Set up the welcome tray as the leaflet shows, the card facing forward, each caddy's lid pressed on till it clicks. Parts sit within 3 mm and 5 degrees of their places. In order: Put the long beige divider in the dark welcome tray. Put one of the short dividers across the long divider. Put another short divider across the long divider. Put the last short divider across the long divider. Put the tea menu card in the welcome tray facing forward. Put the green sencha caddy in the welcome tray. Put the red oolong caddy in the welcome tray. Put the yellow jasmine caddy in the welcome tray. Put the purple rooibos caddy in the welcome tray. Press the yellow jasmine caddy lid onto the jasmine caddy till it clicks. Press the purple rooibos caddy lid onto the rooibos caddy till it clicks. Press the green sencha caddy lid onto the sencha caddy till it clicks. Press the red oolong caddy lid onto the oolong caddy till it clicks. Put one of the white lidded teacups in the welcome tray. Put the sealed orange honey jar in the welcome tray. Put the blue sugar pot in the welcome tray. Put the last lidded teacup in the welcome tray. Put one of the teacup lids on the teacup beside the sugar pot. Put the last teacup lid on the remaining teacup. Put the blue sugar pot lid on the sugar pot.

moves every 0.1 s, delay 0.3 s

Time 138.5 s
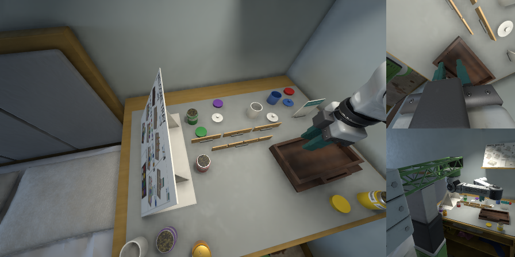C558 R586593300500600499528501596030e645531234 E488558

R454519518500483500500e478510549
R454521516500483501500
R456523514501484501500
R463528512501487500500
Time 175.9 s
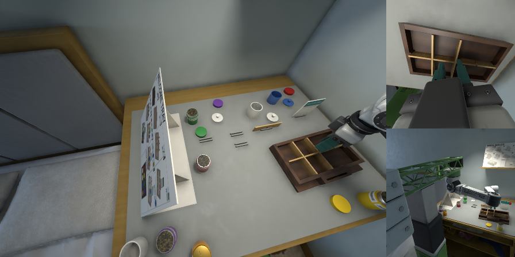C558 R618610306501600498578500563030e645540226 E488558

R486499519500481500500
R486498519501481501500
R486498519501482501500
R486499519500482500500
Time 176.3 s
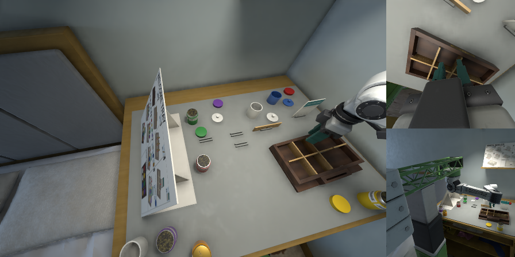C558 R612610314501600499558500582030e644539236 E488558

R486499520500481500500
R486499520500481500500
R486499519500482500500e493495522
R486499519500482501500e493495520
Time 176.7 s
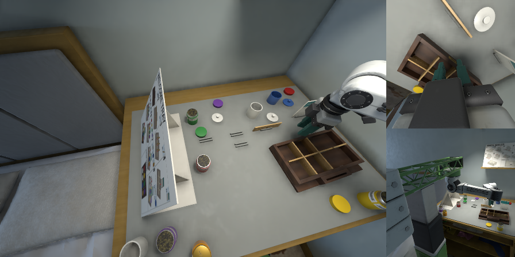C558 R606610322501600499533500595030e642538246 E488558

R486500519500481501500
R487503519501482500500
R487512517501484500500
R489521514500486501500
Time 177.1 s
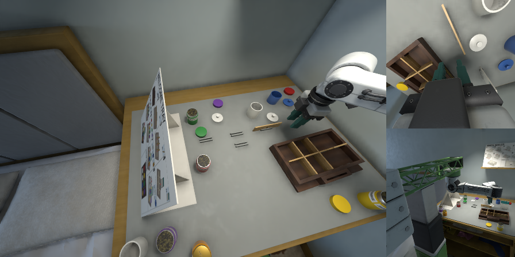C558 R600609331500600499505501600030e639536256 E488558

R494523509500491500500
R498520503
R500511500
hold
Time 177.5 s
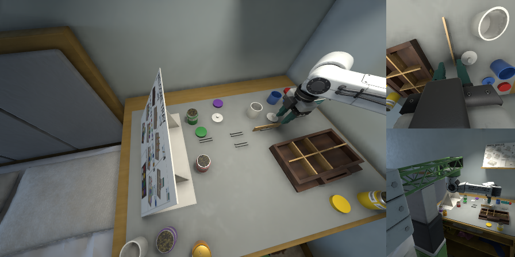C558 R594615338500600500480500598030e634540264 E488558

hold
R500500500
hold
hold
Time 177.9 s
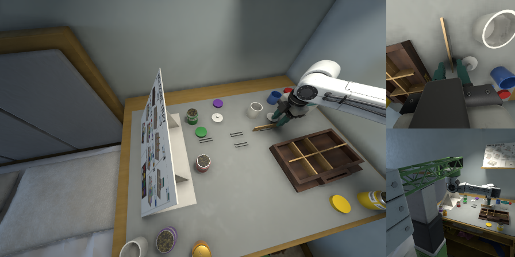C558 R594620339500600500477500597030e633543265 E488558

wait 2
R502509500
R504518501500500500470e498507501
R503520501
R502516500
R500509499
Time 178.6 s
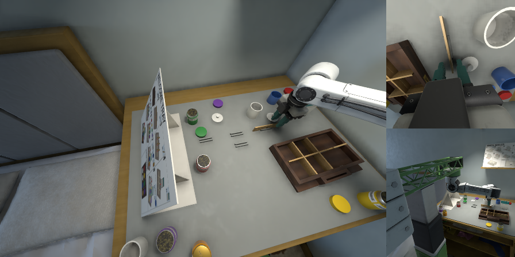C558 R595623339500600500478500597030e633544265 E488558

hold
R500500500
hold
hold
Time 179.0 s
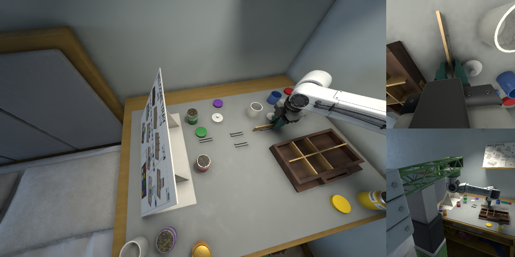C558 R595628339500600500478500597018e632547265 E488558

hold
hold
R500490500
R501479499500501500500
R508470493500507500500
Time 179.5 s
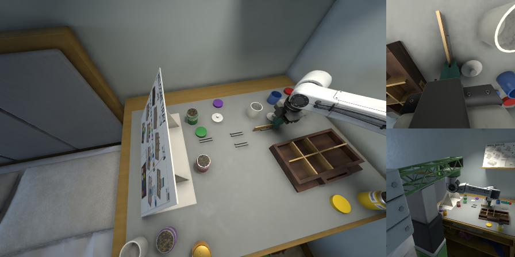C558 R595628339500600500478500597004e632547265 E488558

R515467487500513500500
R519475484500517501500e513485479
R520485483499519501500
R521491482499519500500
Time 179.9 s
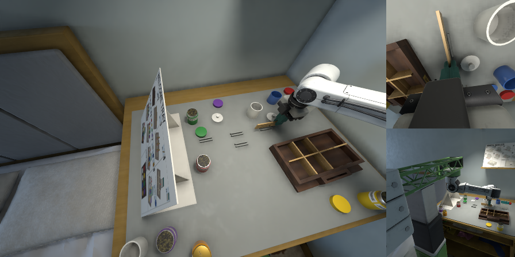C558 R597621338501600500482500598004e634543263 E488558

R522492481500519500500
R522493481500519500500
R521494482500519500500
R521494482500520500500
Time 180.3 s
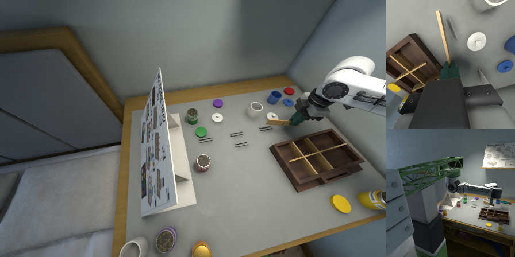C558 R605613331500600500509500600004e639538253 E488558

R521493482500520500500
R522493482499519500500e505495479
R522493481499519500500e505493477
R522494481500519500500
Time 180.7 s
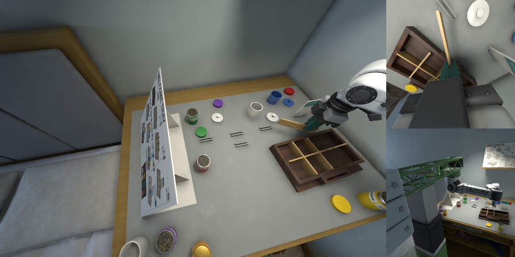C558 R615610323500600500537500593004e643538242 E488558

R521494482500519500500
R521493482499519500500
R521493482499519500500
R521493482500519500500
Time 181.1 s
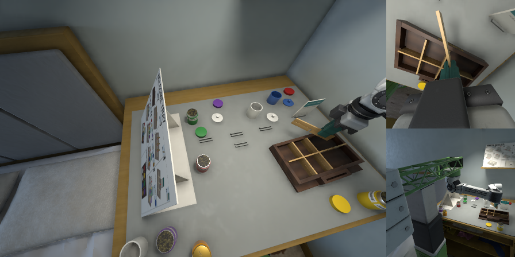C558 R624607315500600500562500578004e645537232 E488558

R522494482500519500500
R522496481500520500500e500497479
R521500482500519499500e500497481
R517510486500515499500
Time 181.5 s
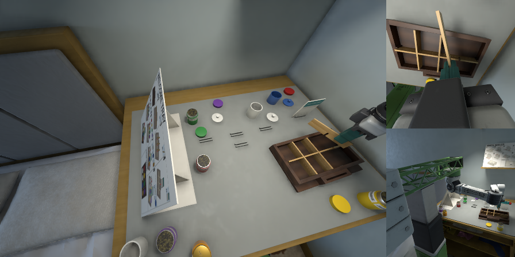C558 R634605308500600500582500557004e646536223 E488558

R512519490500511500500
R506521494500506500500
R502519498
R500511500
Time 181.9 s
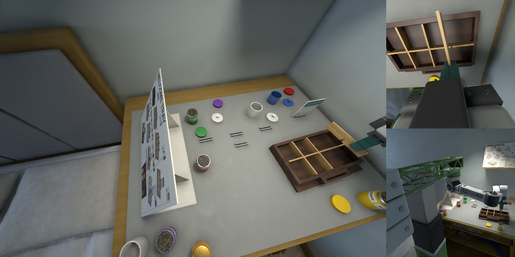C558 R642605301500600500594500533004e646536215 E488558

hold
hold
hold
hold
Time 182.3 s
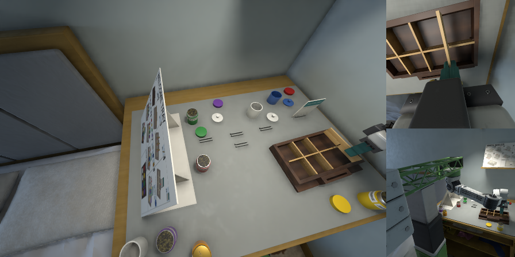C558 R644613299500600500596500528004e645541214 E488558

hold
R500505500
R499509500
R499508500
R500504500
R500503500
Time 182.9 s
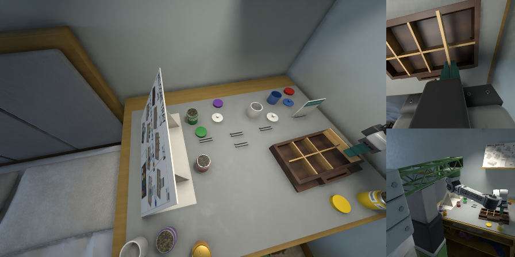C558 R644614299500600500596500528004e645541214 E488558

R500504500
hold
R500501500
hold
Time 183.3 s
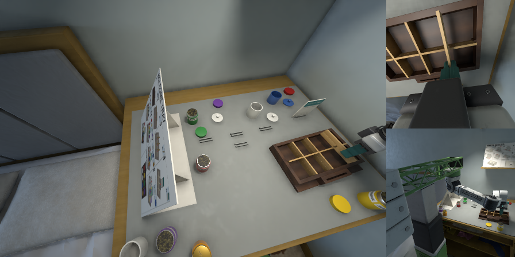C558 R644617299500600500596500528004e645543214 E488558

hold
R500501500
R500503499
R500504499
R500504500
R500503500
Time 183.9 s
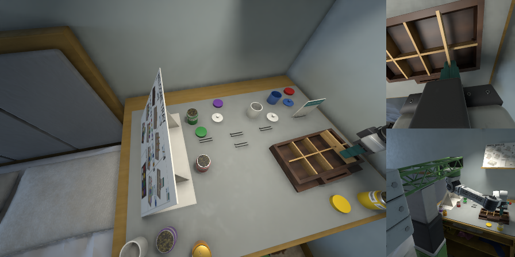C558 R644617299500600500596500528004e645544214 E488558

hold
hold
hold
hold
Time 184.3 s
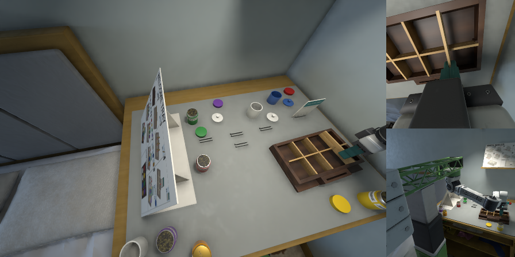C558 R644618299500600499596500528004e645544215 E488558

hold
R500500500
R500499500
hold
R500499501
R500500501
R500501501
hold
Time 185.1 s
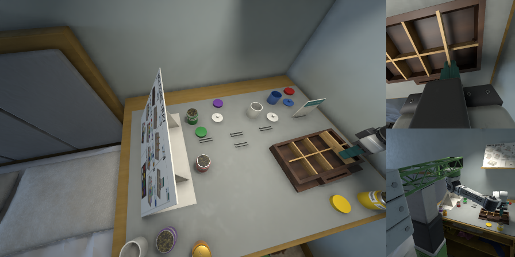C558 R644618299500600500596500528004e645544214 E488558

R500501500
hold
R500501499
hold
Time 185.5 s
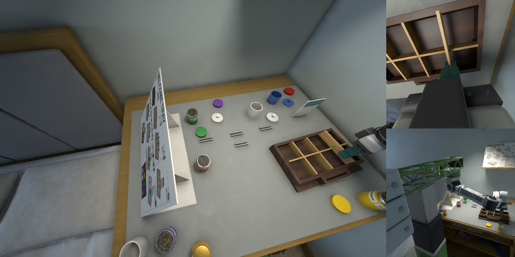C558 R644619299500600500596500528004e645545215 E488558

hold
hold
R500502500
R500504500
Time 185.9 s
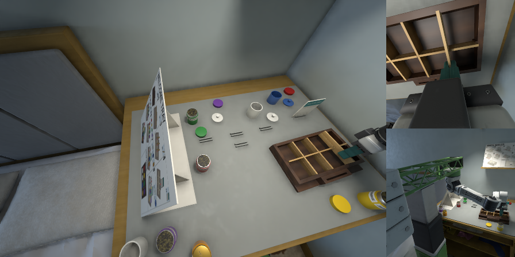C558 R644619299500600500596500528004e645545214 E488558

R500505500
R500504500
R500503500
Re501496502
hold
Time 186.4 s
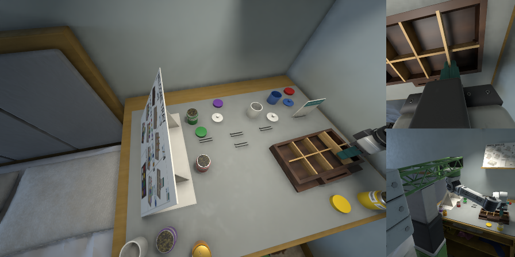C558 R644621299500600500596500528004e645546215 E488558

hold
hold
hold
hold
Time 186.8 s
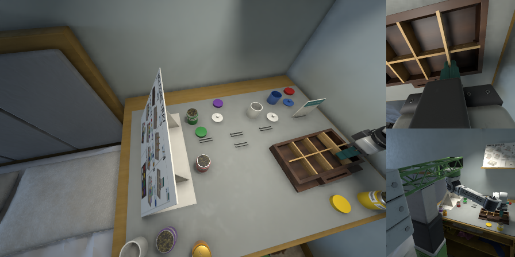C558 R644621299500600500596500528004e645545215 E488558

R500497499495500499500
R500495499490500497500
R500497499491500497500
hold
R500501498
R499501497
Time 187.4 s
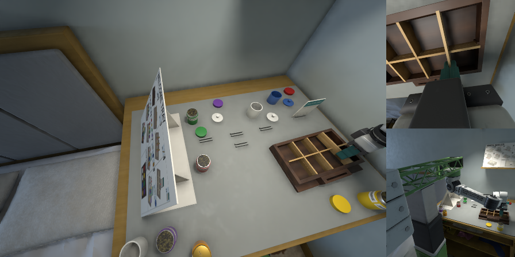C558 R644620299502600493596500528004e645543219 E488558

R499502497
hold
R500502497
R501502498
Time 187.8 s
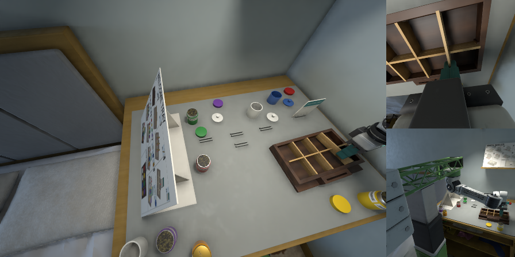C558 R644620299503599491596499529004e645542221 E488558

hold
hold
R501506498502500501500
R500510499505500502500
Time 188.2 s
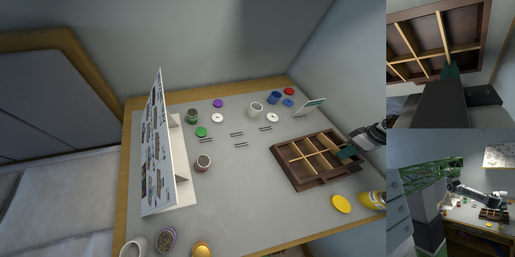C558 R644621299503600491596500528004e645543221 E488558

R500511499506501502500
R500508499505500501514
hold
R500501500501500500500
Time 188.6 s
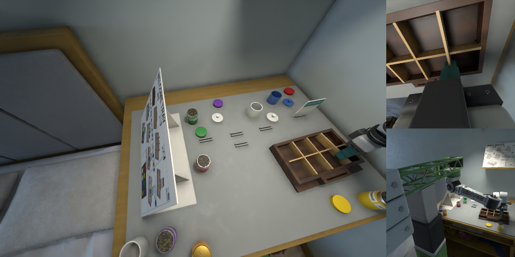C558 R644623299501600494596500528004e645545218 E488558

hold
hold
hold
hold
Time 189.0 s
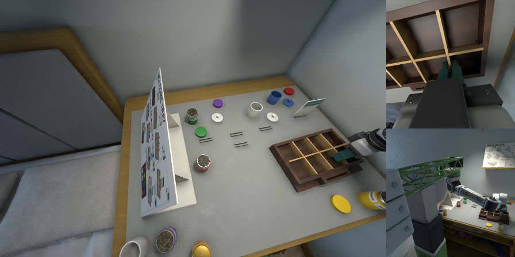C558 R644625299500600499596500528017e644547215 E488558

hold
R500486500
R500471502500498500500
R499464510500493500500
R499466518500487500512
R498474523500483500500e503481522
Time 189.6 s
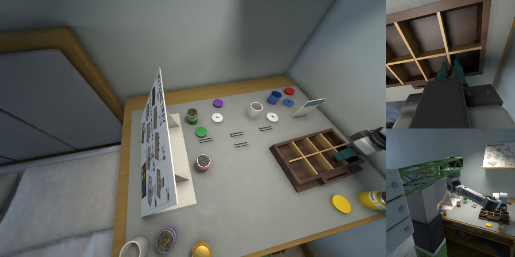C558 R644621299500600499596500529018e645546215 E488558

R499483525500481500500e502484525
R499488526500481501500
R498489525500481501500
R498489525500481500500
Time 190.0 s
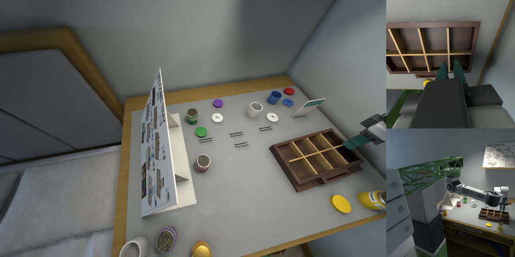C558 R643608307501600499588500547018e646538221 E488558

R498491525500482500500
R499491525500482500500
R499490525501481500500
R499490525501481500500e495493525
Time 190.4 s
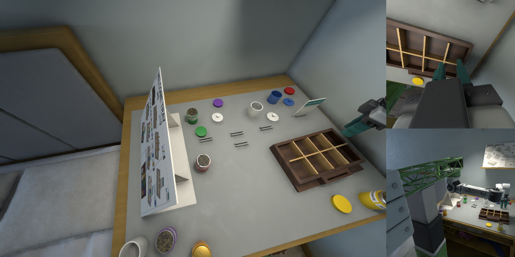C558 R643603318500600499571501570030e646533232 E488558

R499490525500482500500e494491526
R498490525500482500500
R498491525501481500500
R499489525501481500500
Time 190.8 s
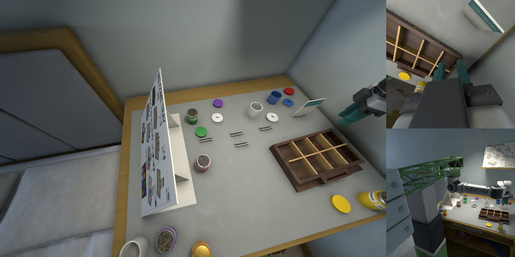C558 R642600329500600500549501587030e644533242 E488558

R498491525500481500500
R498490525500481500500
R499490525500482500500
R499491525501482499500e489493525
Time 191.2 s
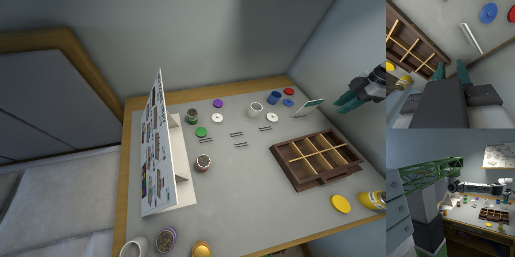C558 R641596340500600500522500597030e640530253 E488558

R498494525501482499500
R499503522500483500500
R499514519500485500500
R499521511500491500500
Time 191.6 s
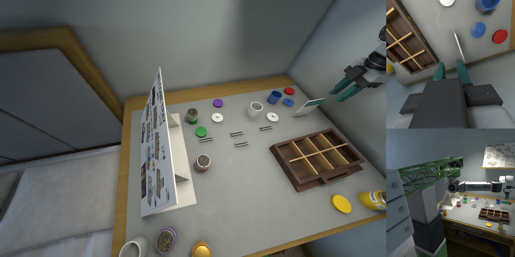C558 R640591351500600500494500600030e635527264 E488558

R500519504
R500512501
R500504500
hold
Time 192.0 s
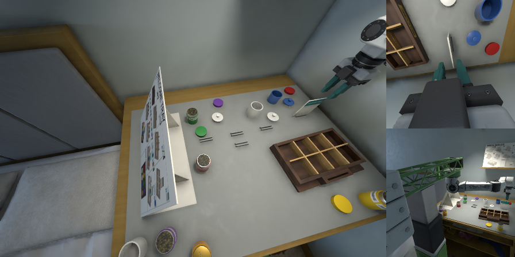C558 R640597357500600499477501597030e630530272 E488558

hold
hold
hold
hold
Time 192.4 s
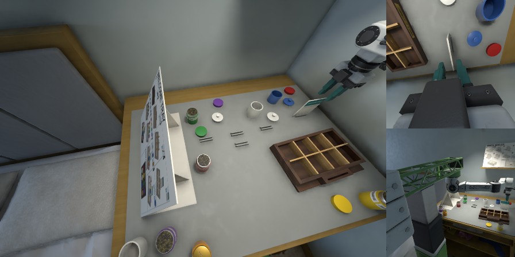C558 R640599358500600500477500597030e630532273 E488558

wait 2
R500510502
R500521503
R500529502
R500528500500500500470
R499525500
R500520500
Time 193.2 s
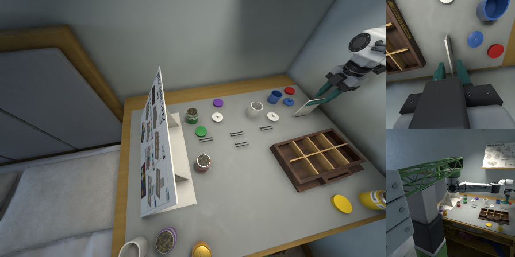C558 R640605358500600500477500597030e629535274 E488558

R500512500
hold
hold
hold
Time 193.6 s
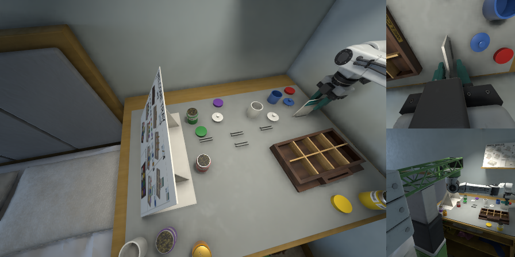C558 R640615358500600499477501597026e627541275 E488558

hold
hold
hold
hold
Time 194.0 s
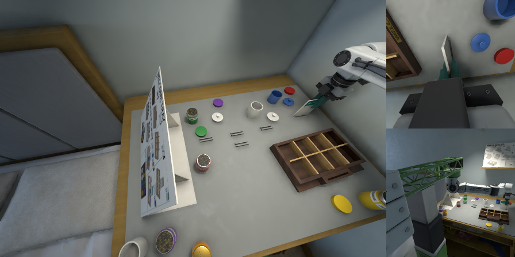C558 R640615358500600500477500597007e627542275 E488558

R500490499e503490497
R500480498500502500500
R500471494500507500500
R498471489500512500500
R497477486500516500500
R496488484500518501500
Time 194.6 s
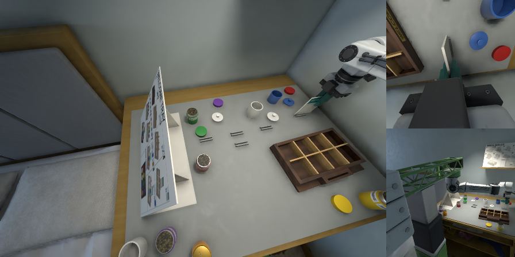C558 R640609358500600500480500598007e628538274 E488558

R496494483500519501500e511495482
R497496482500519501500
R497497482500519501500
R497498482500519501500
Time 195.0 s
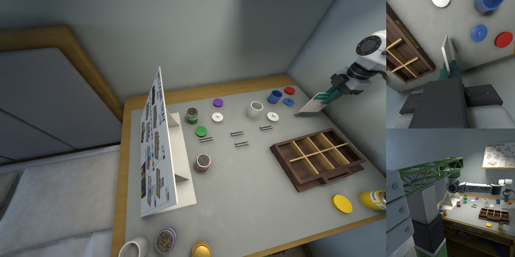C558 R638601352500600500504500600007e633534267 E488558

R496497483499519500500
R496497483499519500500
R497497483500519501500e507497484
R497497483500519501500
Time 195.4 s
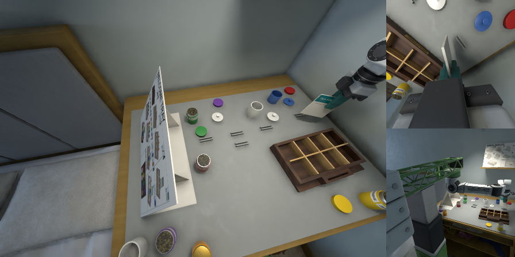C558 R637600344499600501532500595007e638533259 E488558

R496497483500519501500
R496497482500519500500
R497497482500519500500
R497497483500519501500
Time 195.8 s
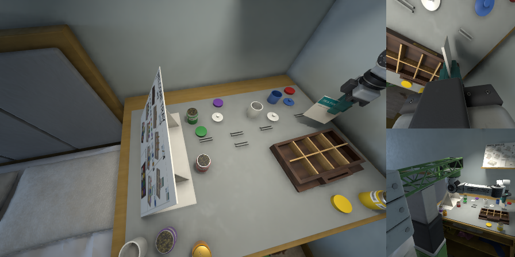C558 R636599337499600501558500581007e641533251 E488558

R497497483500519501500e504498484
R497497483500519500500e504497484
R497497483501519500500e504499483
R497497483501519500500e504499481
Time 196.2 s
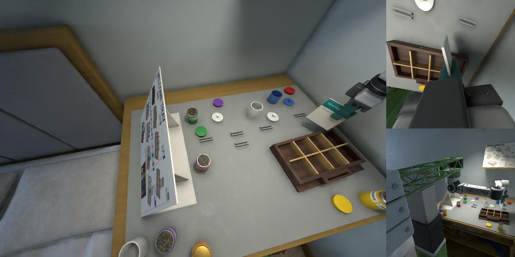C558 R635598329498600502579500562007e643534243 E488558

R497496483500519500500
R496497483500519501500
R497497483500519501500
R497497482500519500500
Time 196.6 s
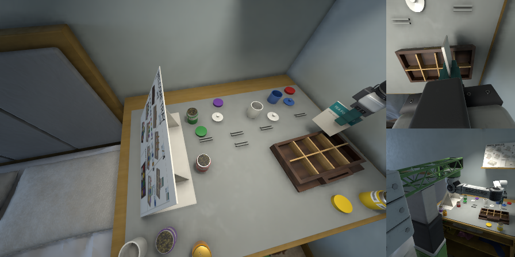C558 R633596322499600503593499537007e645532236 E488558

R497497483500519500500
R497497483500519500500
R497497483500519500500
R496497483500519500500e500499484
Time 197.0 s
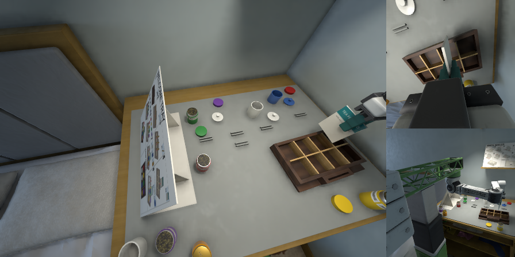C558 R632595314500600504600500509007e646532228 E488558

R497497482500519500500e500498484
R497498482500519500500e500499483
R497498483500519500500e500500482
R497496483501519500500
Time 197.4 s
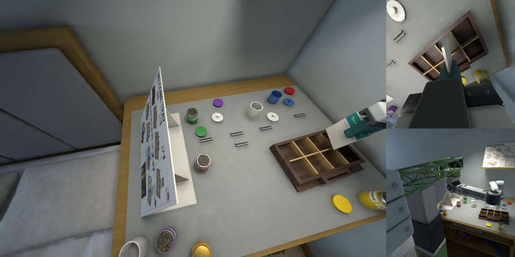C558 R631595307501600504598500480007e646534221 E488558

R497497483500519500500
R497497482500519500500
R497497482500519500500
R497497483500519500500
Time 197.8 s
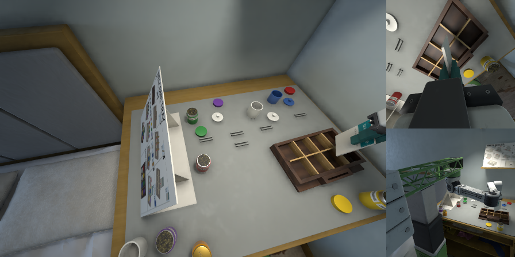C558 R630593299502600504588500453007e646533214 E488558

R497497483500519500500
R497497483500519500500
R497497482500519500500e497498485
R497498482500519500500e497496483
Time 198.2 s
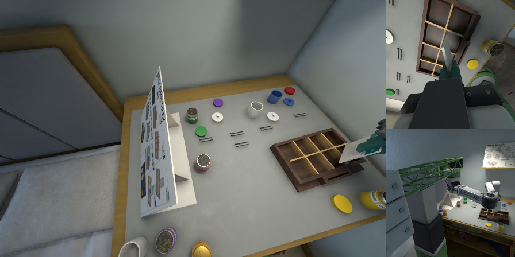C558 R628592292504600503571500429007e646534207 E488558

R497500483500519499500e497499485
R497503484500519499500
R497512486500515500500
R498521489500511500500
